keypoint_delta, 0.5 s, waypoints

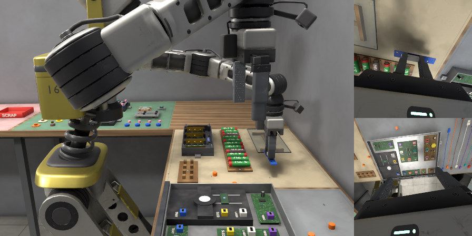R 114 134 547, 0 100 0, 7 0 -100, 110. L 273 391 962, 0 100 0, -5 0 -100, 29. Base. Camera 449, -1 27 96, 100 3 0

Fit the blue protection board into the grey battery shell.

R500500500 L394477667499499528496500470 B500500500
